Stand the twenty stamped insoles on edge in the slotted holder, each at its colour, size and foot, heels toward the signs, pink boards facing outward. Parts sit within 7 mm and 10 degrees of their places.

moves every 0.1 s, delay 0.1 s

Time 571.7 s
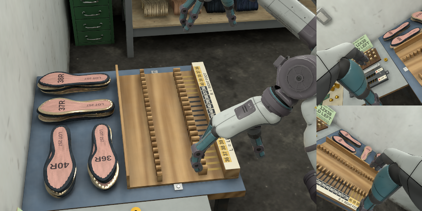C541 R537679544500600499402500482119t521486652i530630654m506630655e585692641 L539687419499600500599501517119t521514652i530370654m506370654e627697350

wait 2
R500501500 L500501500
hold
Re502497502 Le502497499
hold
Re504494503 L500500500e505494498
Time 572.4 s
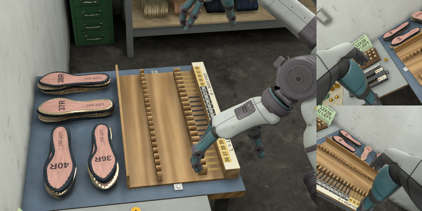C541 R537679544500600499402500483119t521486652i530630654m506630655e585692641 L539687419499600500599501517119t521514652i530370654m506370654e627697350

Le505495498
Re506493504 Le506492498
Re506493504 Le505494498
Re506492505 Le506492498
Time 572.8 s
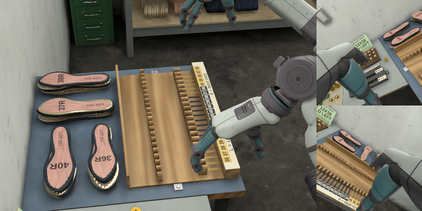C541 R537679544500600499402499482119t521486652i530630654m506630655e587689642 L539687419499600500599501517119t521514652i530370654m506370654e629694349

Re506491505 Le507491498
R500501500e507491505 Le508490497
Re507490505 L500502500e508490497
Re508489505 Le507489497
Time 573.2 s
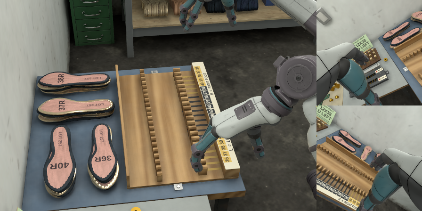C541 R537679544500600499402499483119t521486652i530630654m506630655e589685644 L539687419499600500599501517119t521514652i530370654m506370654e632690348

Re509488506 L500500500e508487497
Re509489506 Le508488497
R500500500e508488505 Le508488498
Re507489505 Le507489498
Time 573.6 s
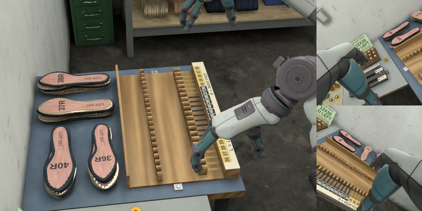C541 R537679544500600499402499483119t521486652i530630654m506630655e592681646 L539687419499600500599501517119t521514652i530370654m506370654e635685347

Re508487505 L500501500e508487498
Re508487505 Le508487498
Re508487505 Le507487498
Re508486505 Le508486498
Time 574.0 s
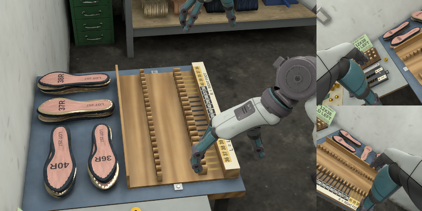C541 R537679544500600499402499482119t521486652i530630654m506630655e595675648 L539688419499600500599501517119t521514652i530370654m506370654e638680347

Re508485505 Le508485498
R501500500e508485505 Le508485498
Re508485505 Le508485498
Re508485505 Le508485498
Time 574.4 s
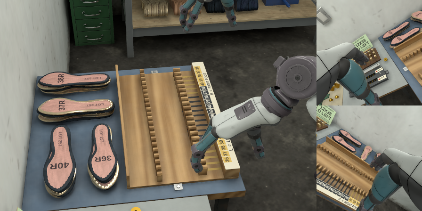C541 R537679544500600499402500483119t521486652i530630654m506630655e598669650 L539687419499600500599501517119t521514652i530370654m506370654e641674346

Re507485504 Le507485498
Re507485504 Le507485498
Re506486503 Le506486499
Re505488503 L501500500e505488499
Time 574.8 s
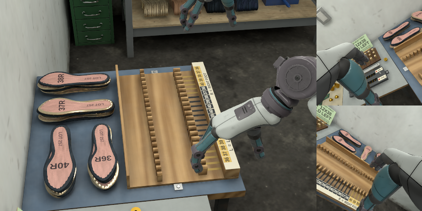C541 R537679544500600500402500483119t521486652i530630654m506630655e601663652 L538687419499600500599501517119t521514652i530370654m506370654e644668346

Re505487503 Le505487499
Re506485503 Le506485499
Re506486503 Le505486500
Re505488503 Le505487499
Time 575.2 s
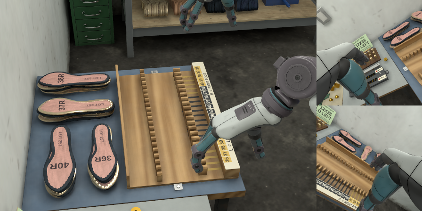C541 R537679544500600499402500483119t521486652i530630654m506630655e603657653 L539687419499600500599501517119t521514652i530370654m506370654e646662345

Re504487502 Le504487500
Re505485502 Le504486500
Re505486502 Le504487500
Re504487502 Le504487500
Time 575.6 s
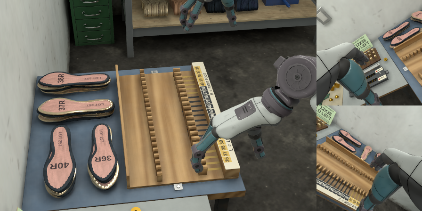C541 R537679544500600499402499483119t521486652i530630654m506630655e605652654 L539687419499600500599501517119t521514652i530370654m506370654e648656345

Re505484502 Le505484500
Re505482502 Le505482500
R501500500e505482502 Le505483500
Re505484502 Le504484501
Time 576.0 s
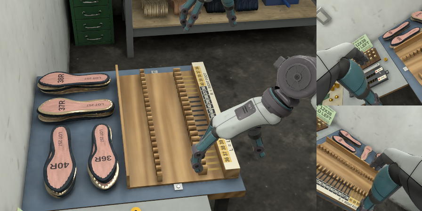C541 R537679544500600500402500483119t521486652i530630654m506630655e607645655 L539687419499600500599501517119t521514652i530370654m506370654e650650345

Re504486501 Le503486501
Re504487501 Le503487501
Re503489501 Le503489501
R500497500e503488501 Le503488501
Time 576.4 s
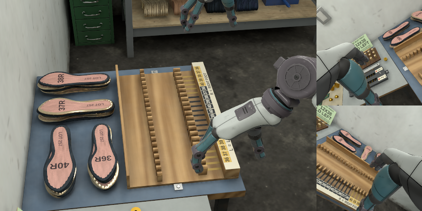C541 R537680544500600500402500482119t521486652i530630654m506630655e609639656 L539688419500600500599500517119t521514652i530370654m506370654e651644346

Re503490500 L501500500e502491501
Le503492500
Re502492500
hold
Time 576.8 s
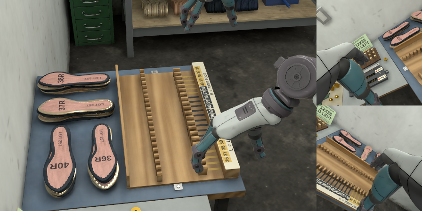C541 R537679544500600499402499483119t521486652i530630654m506630655e610635656 L539687419499600500599501517119t521514652i530370654m506370654e652640346

R499497500e502493500 L500498500e501493501
Re502494500 Le500494501
L500496500
hold
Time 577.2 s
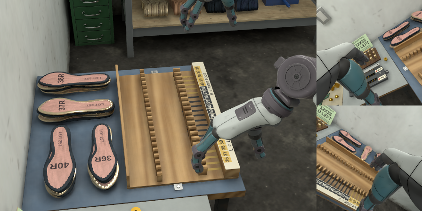C541 R537679544499600499402499483119t521486652i530630654m506630655e610632656 L539687419499600500599501517119t521514652i530370654m506370654e653637346

R500498500
hold
hold
hold
B506497499
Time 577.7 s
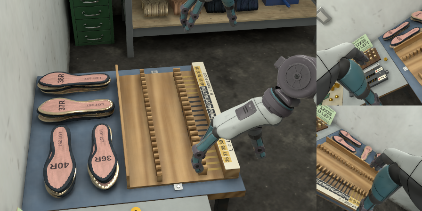C541 R537679544500600499402499483119t521486652i530630654m506630655e610632656 L539687419499600500599501517119t521514652i530370654m506370654e653637346

B515492498
R498501501 B527485498
B538479497
B547474496
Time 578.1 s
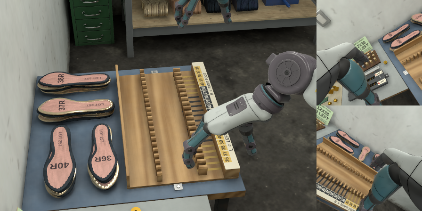C541 R530678547499600500401499483119t521486652i530630654m506630655e605632658 L532686422499600500599501516119t521514652i530370654m506370654e646637348

B553471494
B557469494
B559468494
B559468495
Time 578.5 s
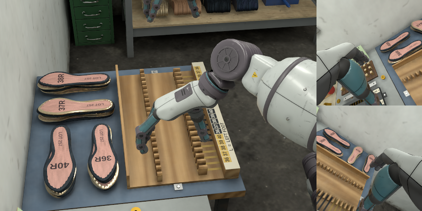C541 R506679559499600499401499485119t521486652i530630654m506630655e585632667 L505687434499600500599501515119t521514652i530370654m506370654e621637357

B556469495
B551472495
B544476495
B535481496
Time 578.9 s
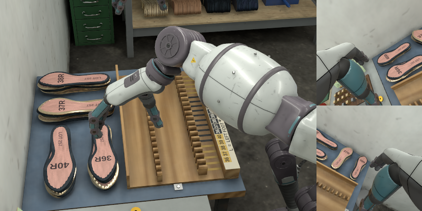C541 R481680570500600499401500486119t521486652i530630654m506630655e562632678 L479688445500600500599500513119t521514652i530370654m506370654e593637367

B524486497
B513492499
hold
hold
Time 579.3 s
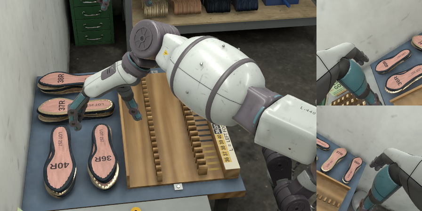C541 R472679575500600499401500487119t521486652i530630654m506630655e551632683 L468687450500600500599500513119t521514652i530370654m506370654e580637372

hold
hold
hold
hold
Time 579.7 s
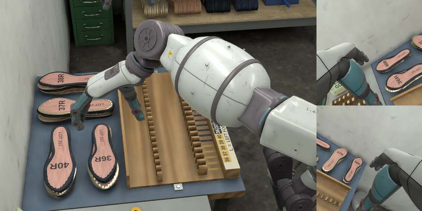C541 R473679574499600500401499487119t521486652i530630654m506630655e551632683 L470687449499600500599501513119t521514652i530370654m506370654e581637372

hold
hold
hold
hold
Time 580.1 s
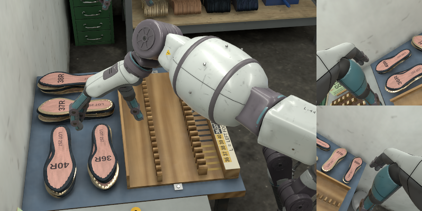C541 R473679575499600499401499487119t521486652i530630654m506630655e551632683 L469687450499600500599501513119t521514652i530370654m506370654e580637372

L504502502500508500500
L509504504500516500500
L513505503500519500500
L513504503500520500500
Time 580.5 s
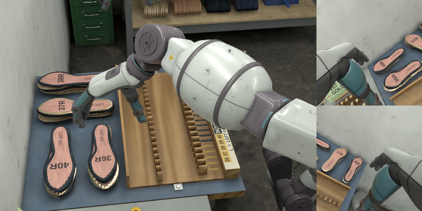C541 R473679575500600499401499487119t521486652i530630654m506630655e551632683 L472688451499600500600501498119t521514652i530370654m506370654e583638371

L513504503501520500500
L512505505501520499500
L511505504501519499500e511499495
L511505504500519500500
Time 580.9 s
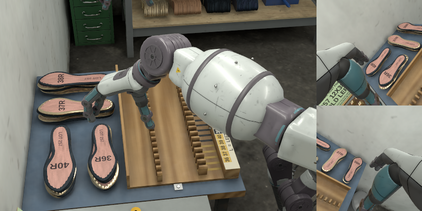C541 R473679575499600499401499487119t521486652i530630654m506630655e551632683 L477690453500600500595500470119t521514652i530370654m506370654e589639368

L512504504500520500500
L513505504501520499500
L512504503501519499500
L512505504501519499500
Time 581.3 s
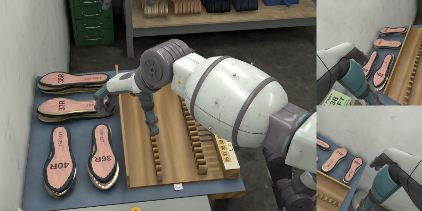C541 R473679575499600499401499487119t521486652i530630654m506630655e551632683 L482692454499600500583500445119t521514652i530370654m506370654e592640367

L512505504500520500500
L511504504500520500500
L511504504500520499500
L512505504500519499500e497501501
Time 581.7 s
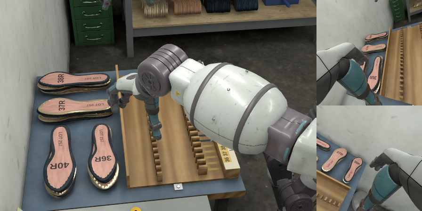C541 R473679575499600499401499487119t521486652i530630654m506630655e551632683 L487693456499600500564501424119t521514652i530370654m506370654e593641367

L512505504500519499500e497500501
L512504504500519499500
L512504505500520499500
L512505504500520499500
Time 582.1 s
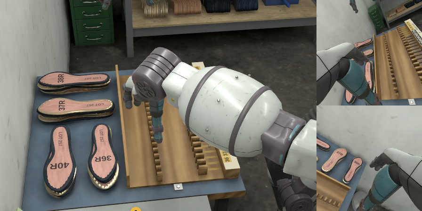C541 R473679575499600499401499487119t521486652i530630654m506630655e551632683 L492695458500600500541500409119t521514652i530370654m506370654e591642367

L511504504500520500500
L511504504500518500500
L507503503500511499500
L503501501500504499500
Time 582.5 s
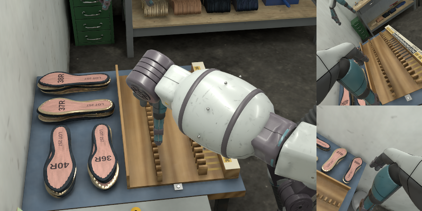C541 R473679575499600499401499487119t521486652i530630654m506630655e551632683 L496697460499600500515500401119t521514652i530370654m506370654e589645369

hold
hold
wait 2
R502502499499501499500
R504503498497501498500
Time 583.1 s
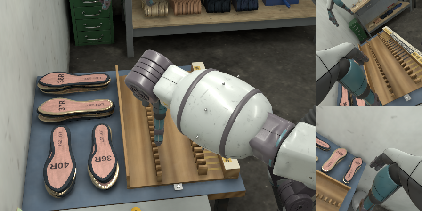C541 R473679575500600499401499487119t521486652i530630654m506630655e551632683 L497697460500600500514500401119t521514652i530370654m506370654e588645369

R505504496496502496500
R507505495494502495500
R509506494493503494500
R511507493492504493500
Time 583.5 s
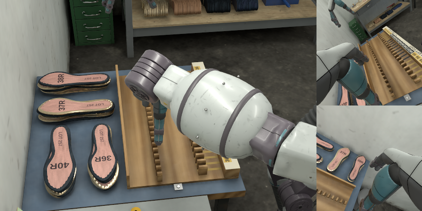C541 R476681573506600493401505489119t521486652i530630654m506630655e551633684 L497697460500600500514500401119t521514652i530370654m506370654e588645369

R513507491490505491500
R515508490489506490500e504500502
R516507489488507488500
R518506487487507487500
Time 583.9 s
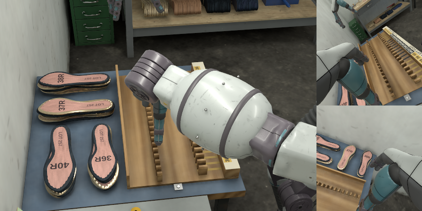C541 R482684568517596478402517495119t521486652i530630654m506630655e553634685 L497697460500600500514500401119t521514652i530370654m506370654e588645369

R519505486486508486500
R520504485485510484500
R520502485484511482500e506502503
R521500485483512481500e508501504
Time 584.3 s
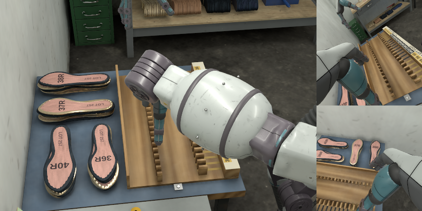C541 R491685562533584457408538502119t521486652i530630654m506630655e555636686 L497697460500600500514500401119t521514652i530370654m506370654e588645369

R520497484483514480500e508502504
R520495484483515478500e509505506
R518491484482516477500e510504506
R517490485482517474500 Le501498499
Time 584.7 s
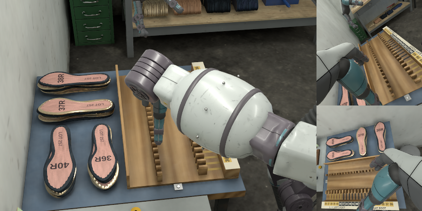C541 R500683554544559432424565507119t521486652i530630654m506630655e558637688 L497697460500600500514500401119t521514652i530370654m506370654e588645369

R514486486482517473500
R511484488482518471500
R508483490483519470500
R505480491483520468500
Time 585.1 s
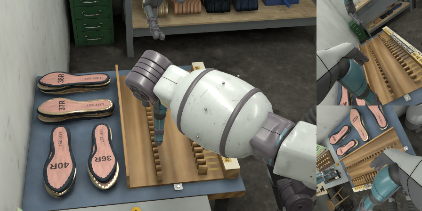C541 R505675548540522411458591504119t521486652i530630654m506630655e562639690 L497697460500600500514500401119t521514652i530370654m506370654e588644369

R501480493483520466500
R497481496483521464500e512501506
R493481500484521463500
R489481503484520462500
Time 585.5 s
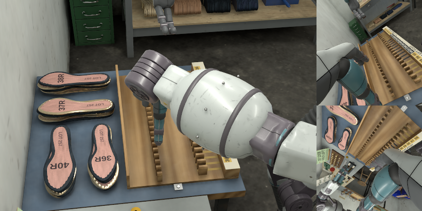C541 R504666545513487402506599487119t521486652i530630654m506630654e567640692 L497697460500600500514500401119t521514652i530370654m506370654e588644369

R485482505484520462500
R481484506483519462500
R475482506482519465500
R466479505482520471500
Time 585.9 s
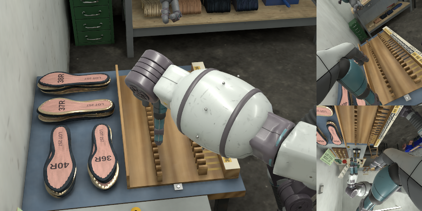C541 R496657547472469409549577459119t521486652i530630654m506630654e571642695 L497697460500600500514500401119t521514652i530370654m506370654e588645369

R458477503482521476500e496503498
R452477502483522480500e490501496
R449480504485522482500e486502494
R449487506488523483500e485507493
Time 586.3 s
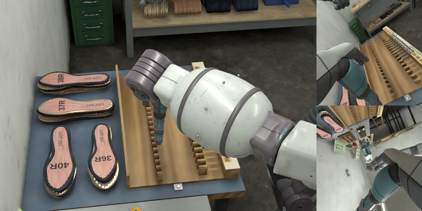C541 R476648549436466431554544429119t521486652i530630654m506630654e570643694 L497697460500600500514500401119t521514652i530370654m506370654e588644369

R452494508490522482500e486507494
R457502510491521480500e486507493
R463512511493520478500
R469518510496518477500
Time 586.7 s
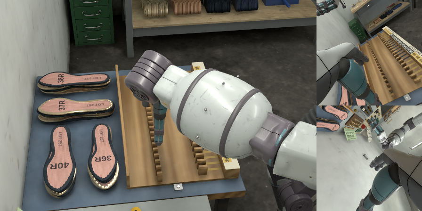C541 R456648553411481458539520410119t521486652i530630654m506630654e564645691 L497697460500600500514500401119t521514652i530370654m506370654e588645369

R475525508498516476500e486508492
R482528507499514475500e487510492
R491533504500512474500e487511492
R498533503501510475500e488508492
